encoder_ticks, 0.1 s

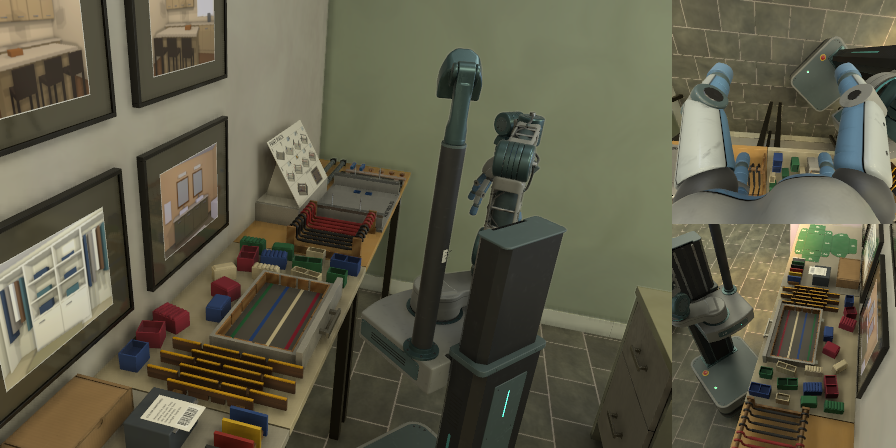R joints 105 -45 -11 102 -53 90 -98, 185 -340 1112, 0 0 -100, 0 100 0, 160, tips 0 -93 158, 93 0 158, 0 93 158, -93 0 158. Torso joints 562. Base. Camera -842 1037 1749, 73 -55 -41, -57 -82 7
3248,1540,1917,3204,1442,3072,939,160,0,-93,158,93,0,158,0,93,158,-93,0,158,562,0,0,2048

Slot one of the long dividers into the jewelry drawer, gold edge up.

3244,1544,1914,3206,1444,3072,935,160,0,-93,158,93,0,158,0,93,158,-93,0,158,562,4,0,2131
